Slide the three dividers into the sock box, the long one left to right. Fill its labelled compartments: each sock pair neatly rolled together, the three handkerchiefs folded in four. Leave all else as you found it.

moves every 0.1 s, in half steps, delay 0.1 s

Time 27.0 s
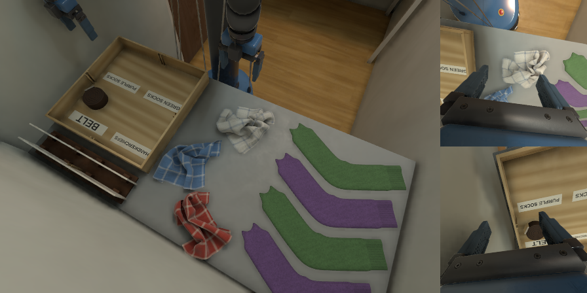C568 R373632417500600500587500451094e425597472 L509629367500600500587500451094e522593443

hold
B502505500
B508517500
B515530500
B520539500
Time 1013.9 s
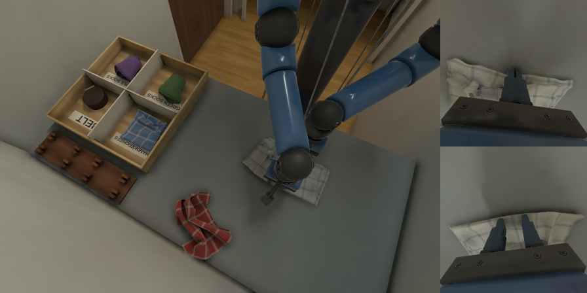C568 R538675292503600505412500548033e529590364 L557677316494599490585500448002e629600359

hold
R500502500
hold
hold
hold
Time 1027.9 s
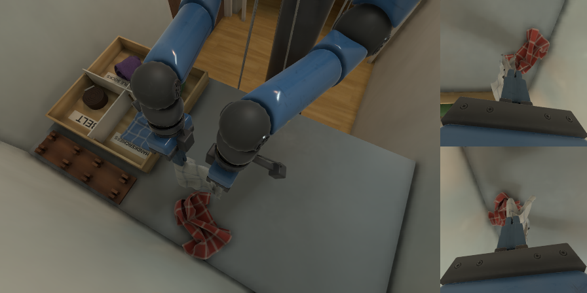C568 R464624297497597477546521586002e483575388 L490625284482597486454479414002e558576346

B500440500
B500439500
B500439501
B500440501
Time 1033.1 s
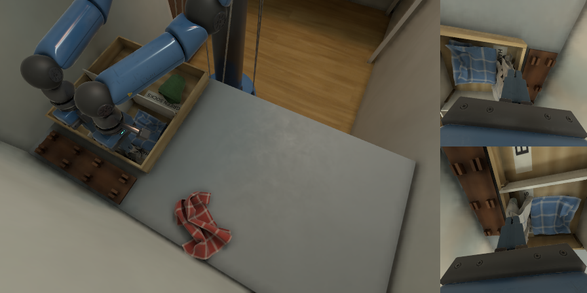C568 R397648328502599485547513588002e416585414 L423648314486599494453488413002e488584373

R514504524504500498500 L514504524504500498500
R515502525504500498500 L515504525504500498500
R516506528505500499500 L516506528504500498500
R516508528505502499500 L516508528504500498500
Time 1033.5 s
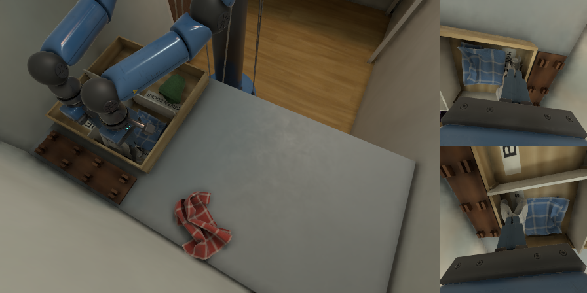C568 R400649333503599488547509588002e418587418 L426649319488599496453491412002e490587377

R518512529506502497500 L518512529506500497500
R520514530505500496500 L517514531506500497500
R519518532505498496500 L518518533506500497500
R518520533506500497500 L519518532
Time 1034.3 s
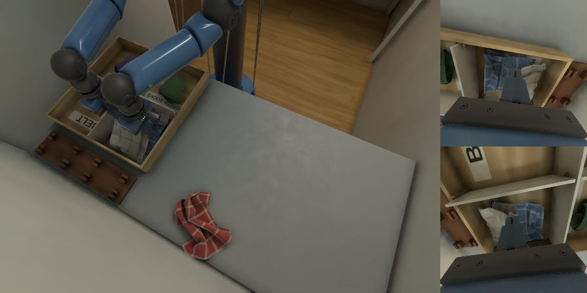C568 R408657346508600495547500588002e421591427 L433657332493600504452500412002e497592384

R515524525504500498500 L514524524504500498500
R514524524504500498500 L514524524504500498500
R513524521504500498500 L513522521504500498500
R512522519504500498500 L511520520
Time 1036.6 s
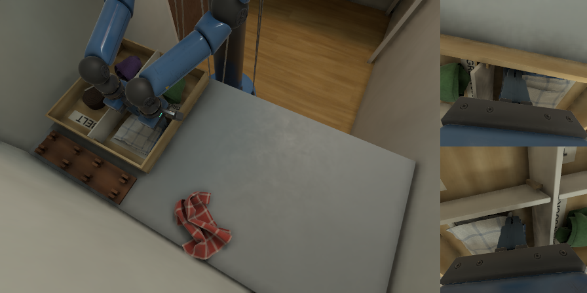C568 R414671358511599502547493588002e423594433 L440671344496599510453507412002e501594389

R501502503500500500506 L502502501500500500506
L502502501
hold
hold
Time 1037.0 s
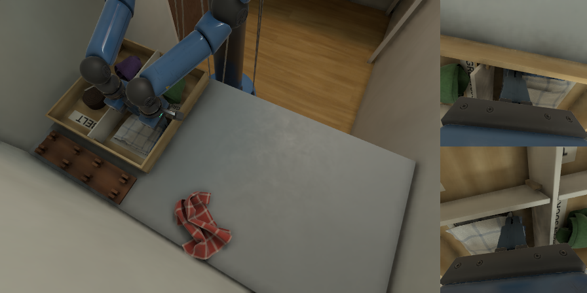C568 R414671358511599502547493588006e423594433 L440671344496599510453507412012e501594389

R500500500
hold
hold
R500500500500500500507 L500498500500500500507
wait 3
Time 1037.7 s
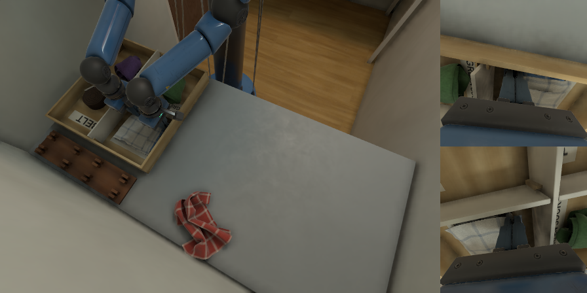C568 R414671358511599502547493588008e423594433 L440671344496599510453507412013e501594389

R500498500500500500504 L500500500500500500503
hold
R502500501500500500503 L499500502500500500504
L501500503
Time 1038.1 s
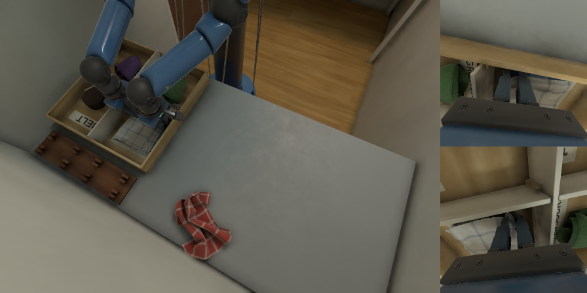C568 R414671358511599502547493588020e423594433 L440671344496599510453507412020e501594389

R502500504 L502500504
R503500506 L503500506501500498500
R504498509501500498500 L506498510
R504498509503500499500 L507498508503500499500
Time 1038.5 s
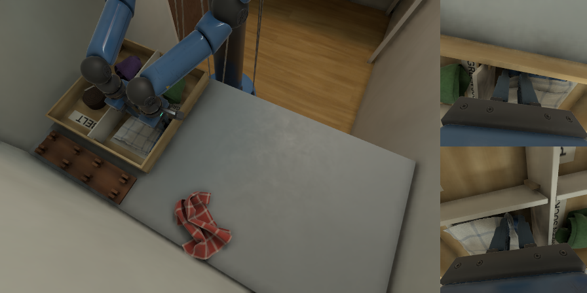C568 R415671359511599502547493588020e423594434 L441671345496599510453507412020e502594390

R505498507503500499500 L505498507
R504494505 L502494504
R501488503 L501488503
R499482502 L502482501
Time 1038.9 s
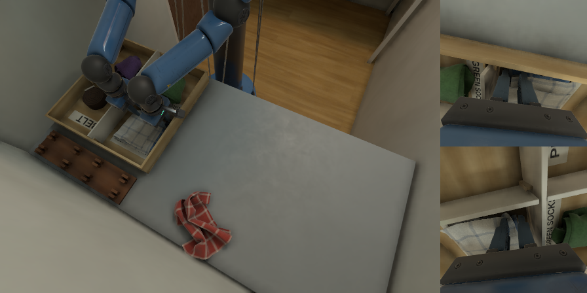C568 R416670360512599503547492588020e424595435 L441670346496599511453508412020e503595391

R500478500 L500476500
R501472498497500501500 L498472499497500501500
R499468497496500502503 L498468496496500502503
R498464496496500502500 L498464496496500502500
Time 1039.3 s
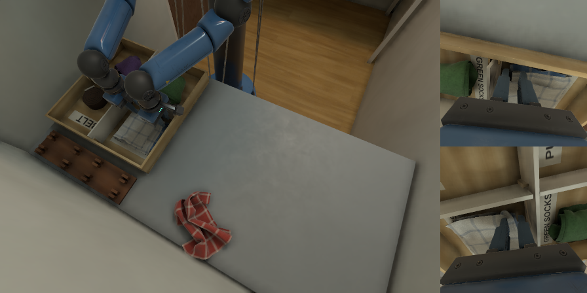C568 R416665360511599502547493588020e424595437 L441665346496599510453507412020e504595392

R497458494496500502505 L499460495495500501504
R495452493494500503500 L497454494495500501500
R495448493494500503500 L495448493496500502500
R495444493496500502500 L494442490496500502500
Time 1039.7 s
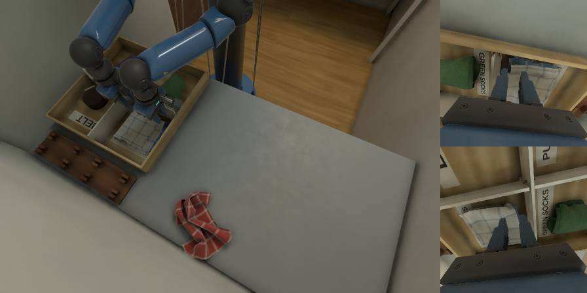C568 R415655359509600498548498588025e424596439 L441655345494600506453503412024e505596393

R494442490496500502500 L494442490496500502500
R495464493 L495464493
R499488497 L499488497498500499503
hold
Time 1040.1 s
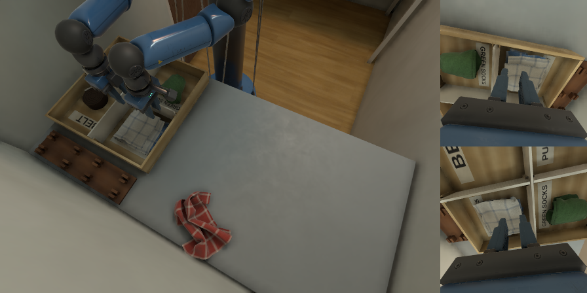C568 R414646357507600496548500588025e424595438 L440646343493600504453500412024e504595392

R500500500
hold
hold
hold
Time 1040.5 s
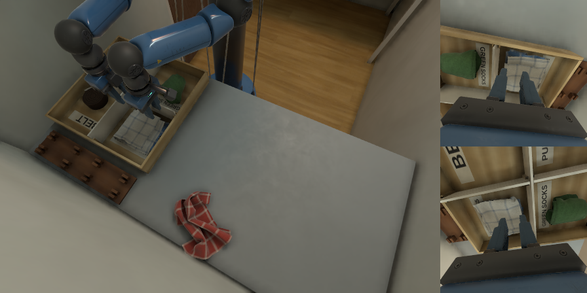C568 R414646357507600496548500588025e424595438 L440646343493600504453500412027e504595392

hold
B500501500
B500507500
B500516500
B500524500
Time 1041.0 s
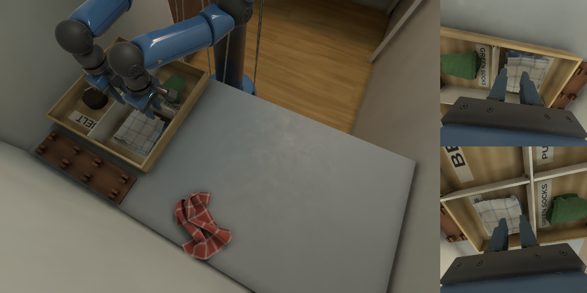C568 R416646356508600496548500588025e427595436 L442646342494600503453500412027e507595391

L506500497501500503500 B500531500
B500538500
B500545500
B500550499
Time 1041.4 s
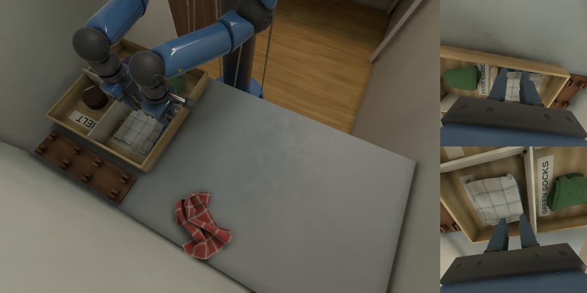C568 R431646347508600496548500588025e441595428 L457646334493600504453500412027e522595383

B500553499
B500556500
B500558500
B500560499
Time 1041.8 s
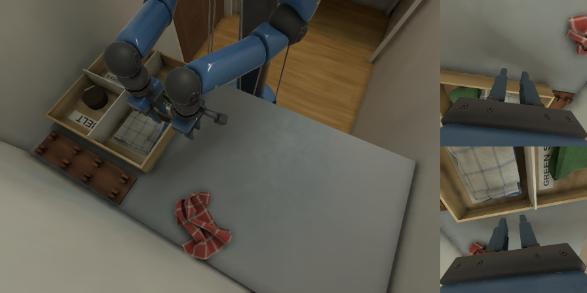C568 R452646335507600496548500588025e463595416 L478646321492600504452500412027e543595371

B500560499
B500558500
B500555500
B500551500
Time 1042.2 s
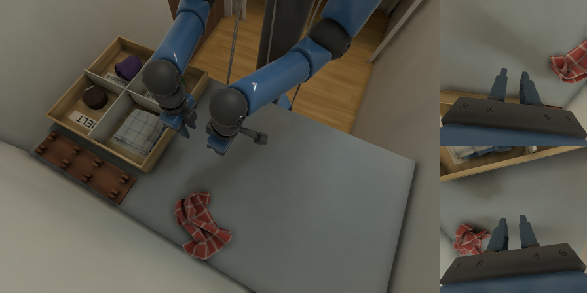C568 R475646322507600496548500588025e485595403 L500646308492600504452500412027e565595358

B500546500
B500541500
B500535499
B500527499
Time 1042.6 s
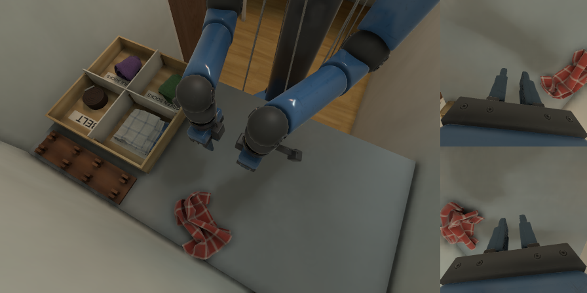C568 R490646313507600496548500588025e501595394 L516646299492600504452500412027e581595348

B500519500
B500511500
hold
hold
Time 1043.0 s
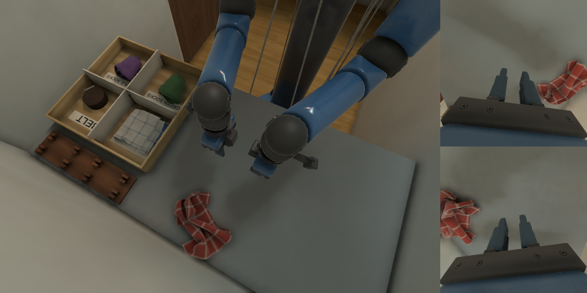C568 R495646311507600496548500588025e506595391 L521646296492600504452500412027e586595346

hold
hold
hold
hold
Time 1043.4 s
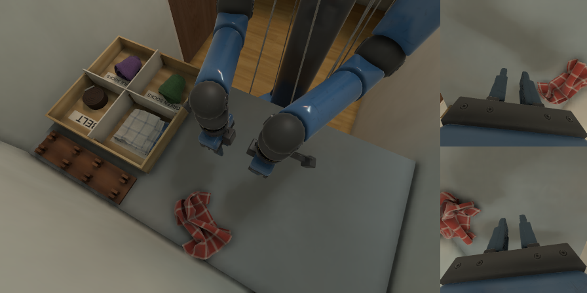C568 R495646311507600496548500588025e506595391 L520646297493600504452500412027e586595346

hold
hold
hold
R493498489502516501503 L499494486498498499500
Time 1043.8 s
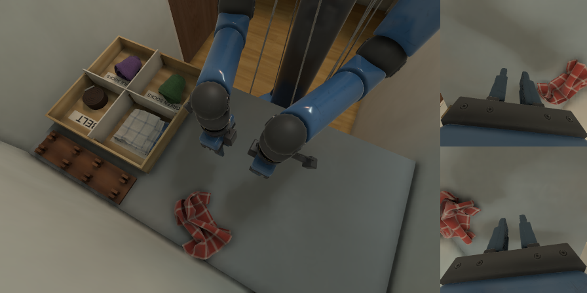C568 R495646311507600496548500588025e506595391 L521646297492600504452500412027e586595346

R486496476502532501500 L501488470497496498500
R484494472502538501500 L500488463496494500500
R484494472503538502500 L499488465496494500500
R484494472503538502500 L499486465497496498500
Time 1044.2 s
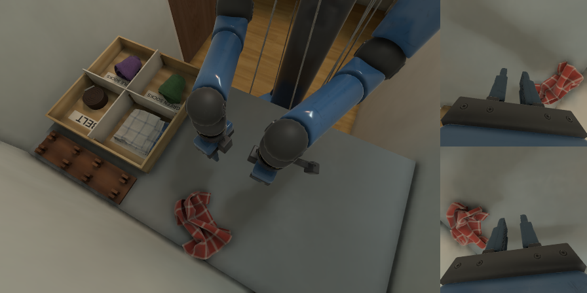C568 R491645305505600496570499572028e504594386 L520643290493600501456497410027e583594343

R485494475502538501500 L499486465497496498500
R484494477502538501500 L498486467496496500500
R485494475502536501500 L500488468496494500503
R486494473502536501500 L499486465494494499500
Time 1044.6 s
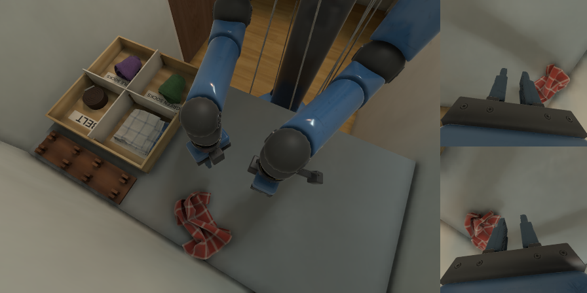C568 R488644300503600497587499549028e503591380 L520640282494600498459495409027e581593339

R486494473503538502503 L499486465495496497500
R483494474503538502500 L499486465497496498500
R483494474502536501500 L499486465496494500500
R485494475502538501500 L499488465496494500500
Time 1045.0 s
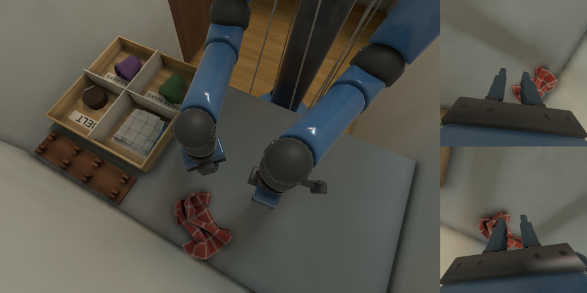C568 R484643294502600498597499522028e501588373 L520637274495600494462493408030e578591334

R485494475502538501500 L499488465496496500500
R485494475502536501500 L501486466494496499500
R486494476502534501500 L500486468497496498500
R490496485502522501500 L499492481498496499500
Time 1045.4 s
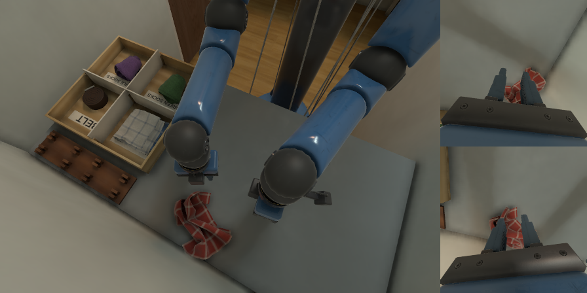C568 R481642288501600500600499494031e499584366 L520635267496600491465490407030e576589330

hold
hold
hold
hold
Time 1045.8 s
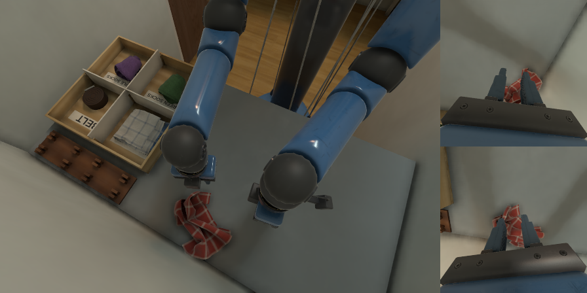C568 R480641287500600500600500491031e499583365 L520634266497599490466490407030e575588330

hold
R503500499
hold
hold
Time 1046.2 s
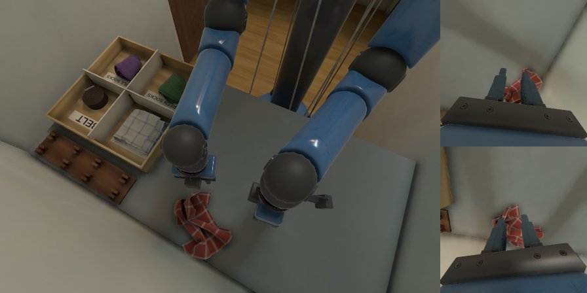C568 R481641287500600500600500491031e499583365 L520634266497599490466490407030e575588330

hold
R500502500 L502502501
R500514500e502516501 L502516501e500516500
R500532500e502534501 L500532500e500534500
R500546500e502544501 L500544500e500542500
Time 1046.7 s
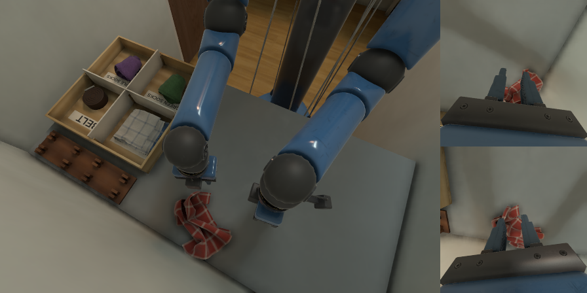C568 R481645288500600500600500491031e499587365 L520638266497599490466490407030e576592330

R500552500e502542501 L498552499e500542500
R500546500e502542501 L500548500e500542500
R500542500e502542501 L500542500e500542500
R500538500e500542500 L500538500e500542500
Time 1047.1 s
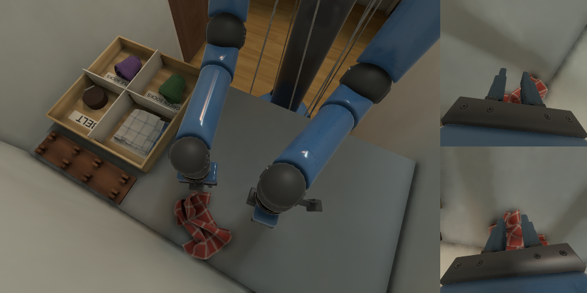C568 R481656287500600500600500491031e499596365 L520649266497599490466490407030e576601330

R502534501e502542501 L500534500e500542500
R500524500e502540501 L500522500e498538499
L500508500
hold
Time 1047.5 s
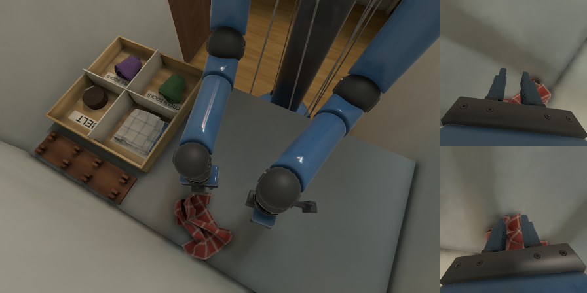C568 R481661287500600500600500491031e499604365 L520654266497599490466490407030e575609330

hold
hold
hold
R511514488500502500500 L519502499
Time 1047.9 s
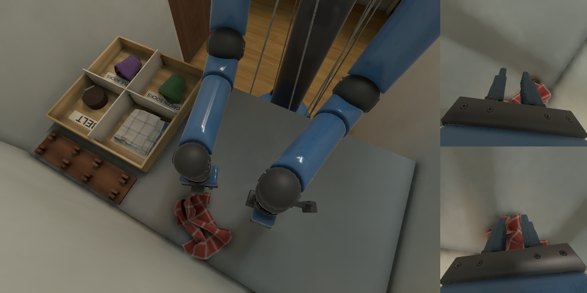C568 R481661287500600500600500491031e499603365 L520654266496599490466490407030e575609330

R521526475499504502500 L539502497
R524528475499504502500 L542502495503500499500
R522526478500504500500 L540502495
R514524483500504500500 L536500498
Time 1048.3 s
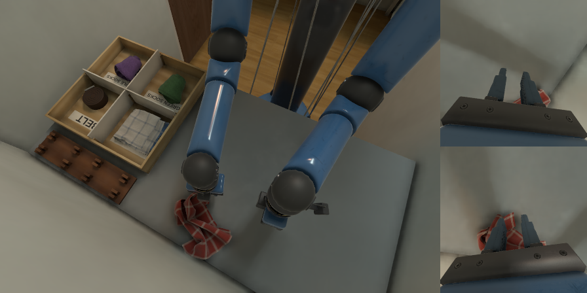C568 R485667282500600500599500488031e500600361 L529655265497600491466491406030e580610331

R508522491500504500500 L532500497
R505520496 L527500497501500498500
R501520498 L525498496
R500520500 L523498497503500499500
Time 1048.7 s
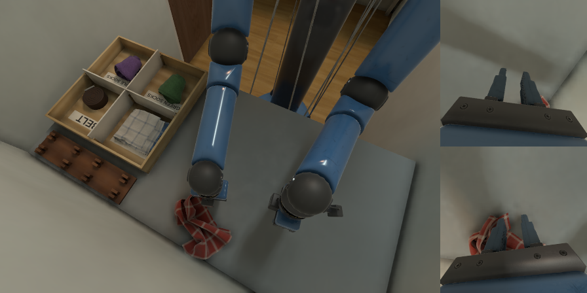C568 R486672281500600500599500486031e500598358 L535655264497600492466491406030e583612332

R500518500 L522500499
R500516500 L520502498
R500514500 L514500499
R500510500 L507498500
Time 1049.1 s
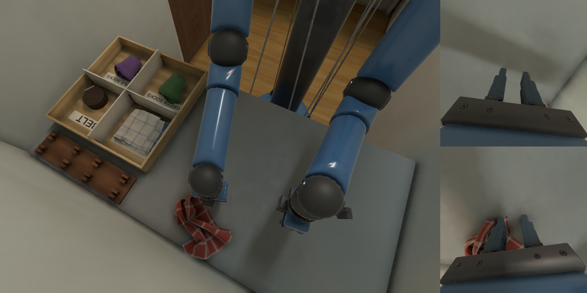C568 R487676281500600500599500486031e500598357 L539655264497600493466493406030e585612333

hold
hold
L500500500
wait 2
R499502502
R499502502500502500500
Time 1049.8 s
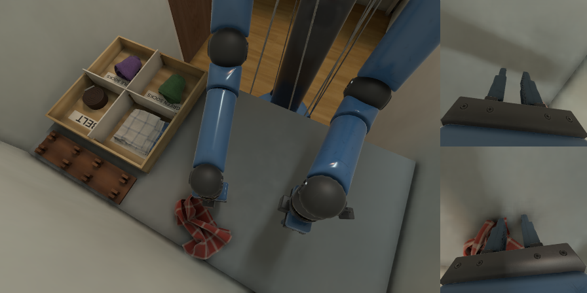C568 R486677281500600500599500486031e500597357 L539655264498600493466493406030e585612333

hold
R502502501
hold
R502500501500494500500
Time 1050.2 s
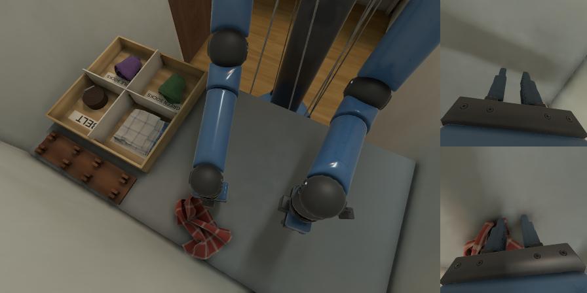C568 R487677281500600500599500485031e500597357 L539655264498600493466493406030e585612333

R502500501500490500500
R505502503500490500500
R509502505500488500500
R513500505500488500500
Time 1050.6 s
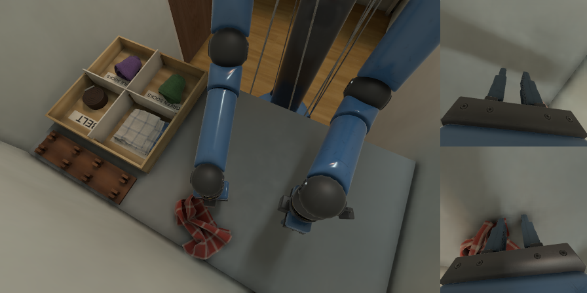C568 R488678281500600500600500494031e501598358 L539655264498600493466493406030e585612333

R515500506500490500500
R517502507500490500500
R520502509500488500500
R522502510500488500500
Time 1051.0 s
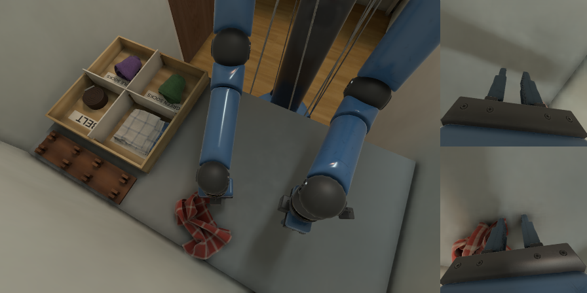C568 R491678283500600500600500502031e502600360 L539655264498600493466493406030e585612333

R524504511500488500500
R525504512501488498500
R529504514501490498500
R531504514500490500500
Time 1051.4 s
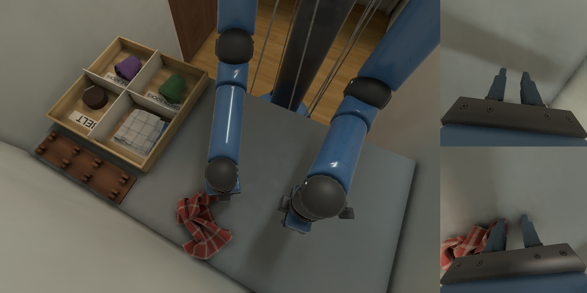C568 R497678285500600500599500511031e505603363 L539655264498600493466493406030e585612333

R533504515500488500500
R535504516501488498500
R532504516501490498500
R519504511501494498500
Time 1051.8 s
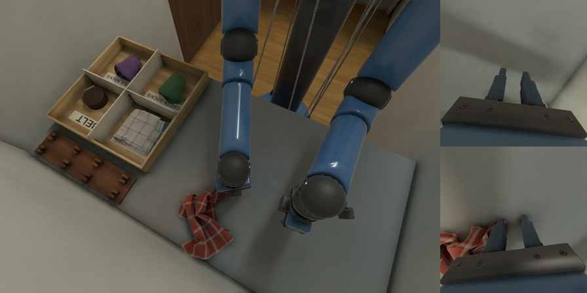C568 R504678288500600500598501519031e508605367 L539655264498600493466493406030e585612333

R507504504
hold
hold
R502486501
R502470501
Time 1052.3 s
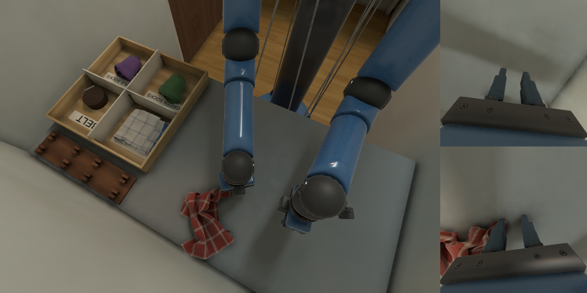C568 R505677289500600500598500520031e508606368 L539655264498600493466493406030e585612333

R500466500
R497470501
R494476499
R489482498
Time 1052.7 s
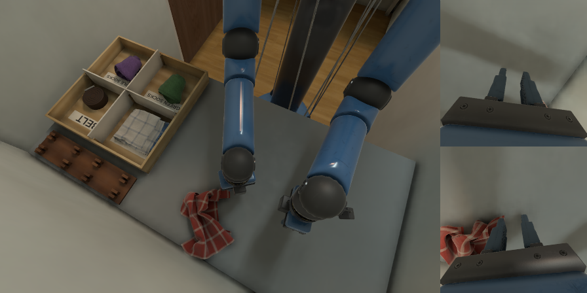C568 R504671289500600500598500520031e508606368 L539655264497600493466493406030e585612333

R482484499
R473486498
R466490499
R465494501
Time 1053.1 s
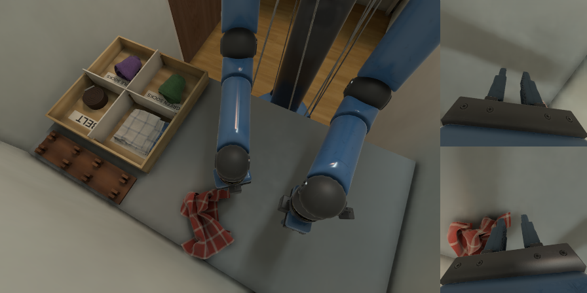C568 R500667288500600500598500520031e506606368 L539655264497600493466493406030e585612333

R479498500
R493500500
hold
hold
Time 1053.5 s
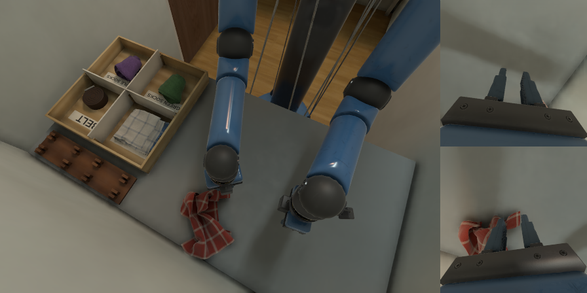C568 R496667288500600500598500520031e505606368 L539655264498600493466493406030e585612333

R501500498502514501503
R502500497502530501504
R503500495500534500500
R503500495500534500504
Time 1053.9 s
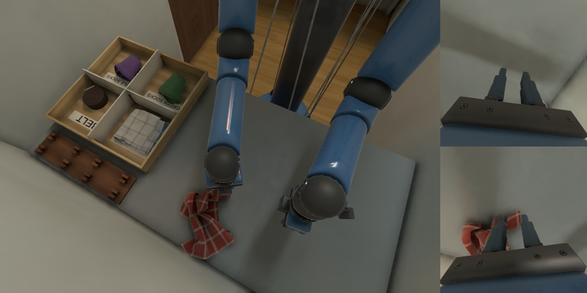C568 R496667288500600501600500506035e505605367 L539655264498600493466493406030e585612333

R505502496500536500500
R504502498500536500500
R502502497500536500500
R502504497500534500503
